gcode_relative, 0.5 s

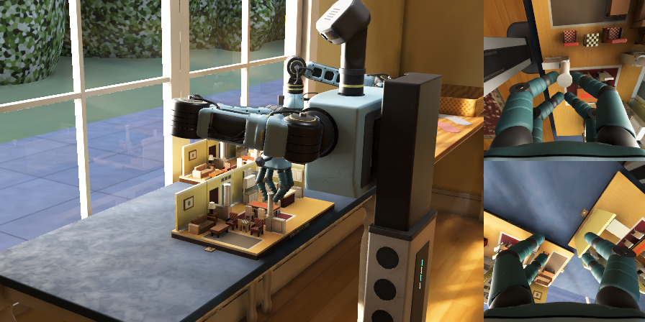R 401 -361 200, 0 0 -100, -50 86 0, 57, tips 19 -36 131, 19 37 131, -19 36 131, -19 -36 131. L 260 5 105, 0 2 -100, 100 -8 -1, 14, tips 19 15 131, 19 -15 131, -19 -7 131, -19 7 131. Base. Camera -562 1486 671, 51 -82 -27, -84 -54 1

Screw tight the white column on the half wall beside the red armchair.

T1 G91 G1 X0.0 Y0.0 Z0.0 A0.0 B0.0 C0.0 S56.9
T2 G91 G1 X-14.0 Y8.6 Z-0.2 A-0.4 B0.0 C-48.5 S0.0
T2 M100 (thumb) -0.1 -27.9 -16.0
T2 M100 (index) 0.0 39.5 -29.3
T2 M100 (middle) 0.0 37.5 -31.1
T2 M100 (ring) 0.0 -37.5 -31.1
